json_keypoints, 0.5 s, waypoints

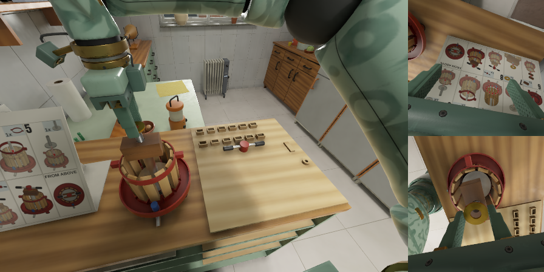R 444 54 1123, 0 0 -100, 100 -8 0, 39. L 383 357 1142, 17 0 -99, 0 100 0, 110. Base. Head -16 43. Camera 170 -22 1320, 70 -20 -69, -27 -96 0
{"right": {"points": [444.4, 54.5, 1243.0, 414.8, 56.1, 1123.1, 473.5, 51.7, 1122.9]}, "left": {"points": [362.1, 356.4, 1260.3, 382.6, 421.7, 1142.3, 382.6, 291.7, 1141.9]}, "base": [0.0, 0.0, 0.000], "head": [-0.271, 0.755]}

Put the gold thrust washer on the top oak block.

{"right": {"points": [444.0, 53.2, 1237.7, 419.4, 55.3, 1117.7, 468.2, 51.6, 1117.7]}, "left": {"points": [361.9, 356.2, 1260.5, 382.4, 421.4, 1142.4, 382.4, 291.4, 1142.1]}}
